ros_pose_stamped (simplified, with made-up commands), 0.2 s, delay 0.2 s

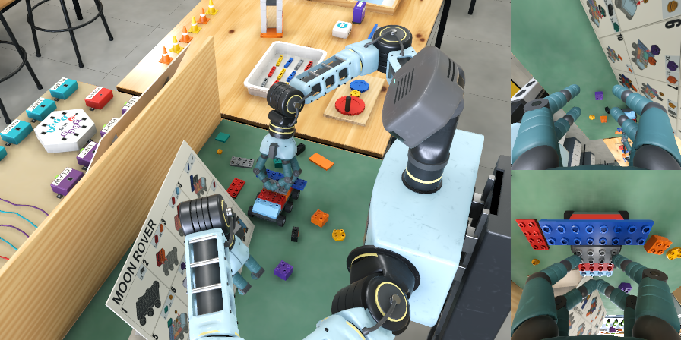R 391 -156 983, 0 34 -94, -100 1 0, 42, tips 19 -28 131, 19 30 132, -19 6 125, -19 -5 125. L 332 184 1095, -8 -25 -97, 95 -32 1, 43, tips 19 30 131, 19 -29 131, -19 -30 131, -19 30 131. Base. Camera 39 718 1973, 29 -64 -71, -92 -39 -3
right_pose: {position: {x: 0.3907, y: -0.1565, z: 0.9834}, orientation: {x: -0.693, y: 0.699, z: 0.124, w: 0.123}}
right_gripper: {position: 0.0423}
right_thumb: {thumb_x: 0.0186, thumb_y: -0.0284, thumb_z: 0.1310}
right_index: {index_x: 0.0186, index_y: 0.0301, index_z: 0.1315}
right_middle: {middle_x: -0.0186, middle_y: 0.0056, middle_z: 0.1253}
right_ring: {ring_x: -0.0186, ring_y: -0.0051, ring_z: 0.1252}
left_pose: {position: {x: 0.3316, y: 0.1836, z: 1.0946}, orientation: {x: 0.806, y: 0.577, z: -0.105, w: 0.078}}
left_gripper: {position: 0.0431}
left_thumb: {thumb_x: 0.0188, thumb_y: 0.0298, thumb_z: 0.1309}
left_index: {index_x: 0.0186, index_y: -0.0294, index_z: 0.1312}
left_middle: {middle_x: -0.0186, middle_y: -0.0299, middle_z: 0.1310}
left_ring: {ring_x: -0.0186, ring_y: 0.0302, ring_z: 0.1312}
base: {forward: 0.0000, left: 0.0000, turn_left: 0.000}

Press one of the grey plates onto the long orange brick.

right_pose: {position: {x: 0.3902, y: -0.1549, z: 0.9716}, orientation: {x: -0.693, y: 0.699, z: 0.125, w: 0.122}}
right_gripper: {position: 0.0278}
right_thumb: {thumb_x: 0.0188, thumb_y: -0.0010, thumb_z: 0.1211}
right_index: {index_x: 0.0186, index_y: -0.0105, index_z: 0.1135}
right_middle: {middle_x: -0.0186, middle_y: -0.0088, middle_z: 0.1169}
right_ring: {ring_x: -0.0186, ring_y: 0.0092, ring_z: 0.1164}
left_pose: {position: {x: 0.3313, y: 0.1837, z: 1.0946}, orientation: {x: 0.806, y: 0.577, z: -0.104, w: 0.079}}
left_gripper: {position: 0.0435}
left_thumb: {thumb_x: 0.0188, thumb_y: 0.0300, thumb_z: 0.1309}
left_index: {index_x: 0.0186, index_y: -0.0292, index_z: 0.1311}
left_middle: {middle_x: -0.0186, middle_y: -0.0293, middle_z: 0.1311}
left_ring: {ring_x: -0.0186, ring_y: 0.0305, ring_z: 0.1313}
